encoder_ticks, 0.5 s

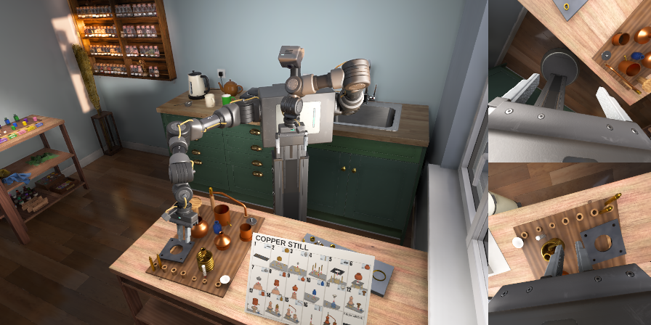R joints 95 55 -110 72 -66 -2 -44, 595 -549 169, 20 -10 -97, -47 -88 0, 24. L joints 128 -8 -88 115 -69 32 -140, 310 -62 386, 0 0 -100, 0 -100 0, 110. Torso joints 784. Base. Camera 1572 -279 1079, -86 0 -51, 4 100 -7
3130,2673,796,2868,1293,2028,1550,24,3499,1955,1046,3353,1265,2407,451,110,784,0,0,2048

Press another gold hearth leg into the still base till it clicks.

3084,2651,774,2582,1337,2116,1448,24,3499,1955,1045,3353,1265,2406,450,110,784,0,0,2048
